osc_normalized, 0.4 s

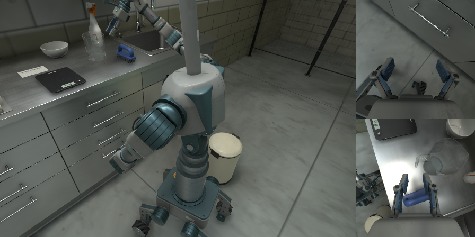R 652 -254 1094, 38 46 -80, 86 -50 12, 37. L 391 -51 472, 59 22 -77, 36 -93 1, 96. Base. Camera -185 614 1441, 32 -70 -63, -89 -45 5

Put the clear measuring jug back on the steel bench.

[-0.338, -0.025, 0.120, 0.004, -0.072, -0.031, -0.75, 0.000, 0.000, 0.000, 0.000, 0.000, 0.000, -1.00, 0.000, 0.000, 0.000]
